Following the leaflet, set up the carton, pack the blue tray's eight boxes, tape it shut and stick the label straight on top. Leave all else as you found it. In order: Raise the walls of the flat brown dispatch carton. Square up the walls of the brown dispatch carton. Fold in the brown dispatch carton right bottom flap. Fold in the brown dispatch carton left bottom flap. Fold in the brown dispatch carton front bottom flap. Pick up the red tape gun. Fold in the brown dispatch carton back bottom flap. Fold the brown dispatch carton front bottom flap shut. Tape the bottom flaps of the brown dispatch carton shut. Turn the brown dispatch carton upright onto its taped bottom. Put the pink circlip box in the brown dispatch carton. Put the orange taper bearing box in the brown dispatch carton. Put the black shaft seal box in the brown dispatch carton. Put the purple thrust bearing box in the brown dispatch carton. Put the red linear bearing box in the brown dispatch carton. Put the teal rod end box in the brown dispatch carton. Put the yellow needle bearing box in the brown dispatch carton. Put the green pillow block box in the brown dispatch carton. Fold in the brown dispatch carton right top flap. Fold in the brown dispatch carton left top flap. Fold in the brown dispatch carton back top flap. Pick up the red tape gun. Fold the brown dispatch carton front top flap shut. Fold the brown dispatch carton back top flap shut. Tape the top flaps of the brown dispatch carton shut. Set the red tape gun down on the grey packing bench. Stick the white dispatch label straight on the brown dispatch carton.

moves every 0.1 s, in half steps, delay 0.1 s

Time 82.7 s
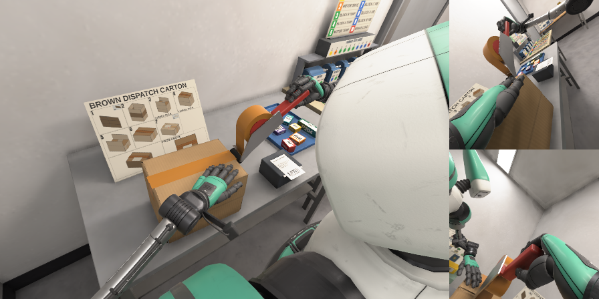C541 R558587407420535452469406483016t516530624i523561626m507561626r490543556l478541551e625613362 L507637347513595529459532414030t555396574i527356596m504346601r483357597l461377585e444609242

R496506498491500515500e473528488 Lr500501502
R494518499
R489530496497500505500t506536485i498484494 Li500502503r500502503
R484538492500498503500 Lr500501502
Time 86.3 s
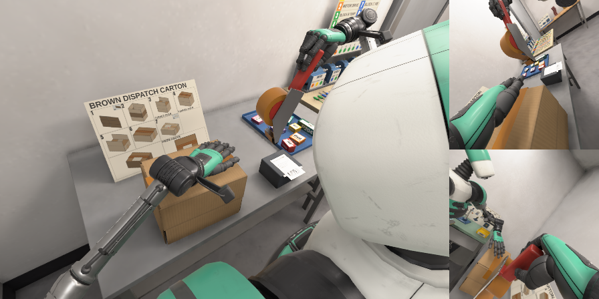C541 R562562410451582470428443460016t517529624i522561626m505559625r490543556l478541551e625586376 L503620353512596525459527413029t555396574i527357597m504348603r482356597l461377585e441604253

hold
Rt501534486
B501498500
B503490500
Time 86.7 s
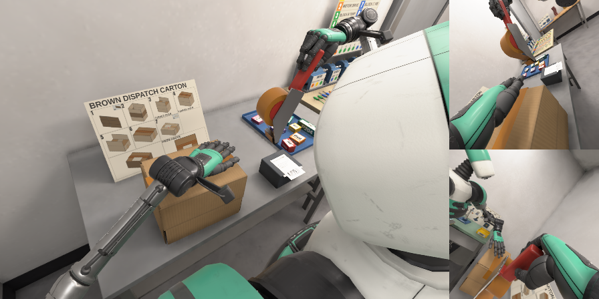C541 R562561410451582470428443460016t517529624i522561626m505559625r490543556l478541551e625586377 L503620353512596525459528413030t555396574i527356597m504347602r482355597l461377585e441605254

B507477500
B512464500
B515453499
Rt501534486 B517445499
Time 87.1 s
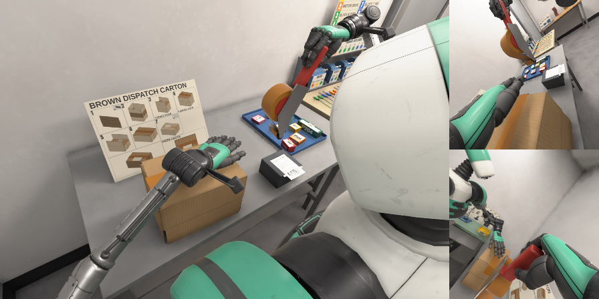C541 R569561418452582471428443460016t516529624i522561626m505560625r490543556l478541551e630586383 L509620361512596525459528413030t555396574i527356597m504347602r482355597l461377585e446604260

B518443499
B518445500
R496494495500500503500 B516452500
R495494494 B512462500
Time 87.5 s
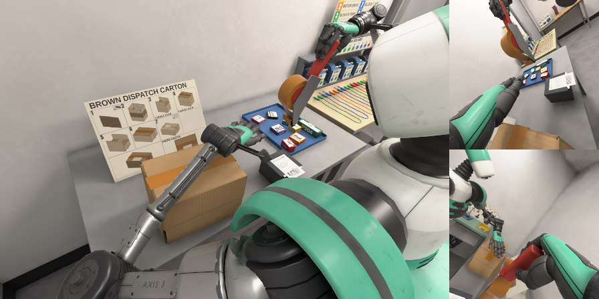C541 R585562439451582470428443460016t515529624i522560626m505560626r490543556l478541551e645586402 L525620382512596525459527413030t555396574i527356597m504347602r482355597l461377585e461605280

B508475499
hold
hold
hold
